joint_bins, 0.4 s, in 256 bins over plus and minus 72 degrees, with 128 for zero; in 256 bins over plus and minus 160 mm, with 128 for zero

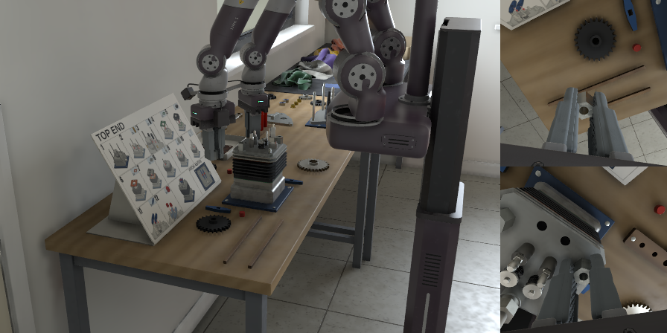R joints -32 22 36 93 1 29 165, 379 10 170, 0 0 -100, 72 -70 -1, 17. L joints 20 17 24 112 0 28 127, 372 302 213, -1 0 -100, -56 -83 0, 16. Torso joints 838. Base. Camera -159 1514 694, 32 -88 -36, -94 -34 0

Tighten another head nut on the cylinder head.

128 128 128 127 127 129 72 85 128 128 128 128 128 128 128 0 128 128 128 128
